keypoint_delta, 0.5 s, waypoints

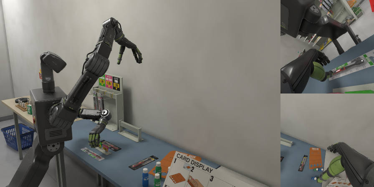R -66 211 1483, 0 100 0, 89 0 45, 96, tips 15 -12 123, 21 106 124, 4 106 125, -13 107 122, -28 104 102. L -307 787 1638, 5 95 -32, 58 23 78, 28, tips 15 -25 125, 21 -68 125, 4 -68 126, -12 -69 122, -27 -70 109. Base. Camera 863, 0 26 97, 100 1 0

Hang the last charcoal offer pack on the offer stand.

R500500499500500501500500501 L495505473496501565485523584t500500500i500500500r500501500l500501500 B500500500
